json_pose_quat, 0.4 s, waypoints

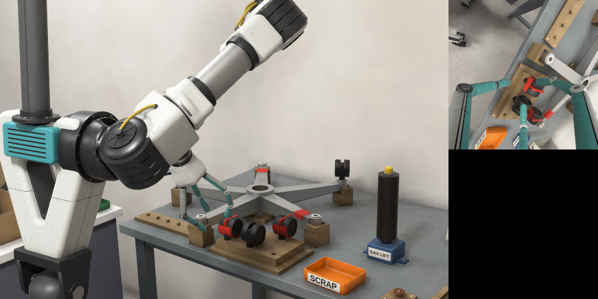R 441 -103 116, 48 -6 -88, 87 -13 48, 63, tips 0 -38 199, 33 19 200, -32 19 199. Base. Camera -811 -952 727, 81 52 -28, 53 -85 -4
{"arm": {"position": [0.441, -0.103, 0.116], "rotation": [0.186, 0.734, 0.632, 0.165], "gripper": 0.063, "thumb": [0.000, -0.038, 0.199], "index": [0.033, 0.019, 0.200], "middle": [-0.032, 0.019, 0.199]}, "base": [0.000, 0.000, 0.000]}

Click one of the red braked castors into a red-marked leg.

{"arm": {"position": [0.443, -0.104, 0.116], "rotation": [0.185, 0.734, 0.632, 0.165], "index": [0.033, 0.019, 0.199], "middle": [-0.032, 0.020, 0.199]}, "base": [0.029, -0.004, 0.000]}
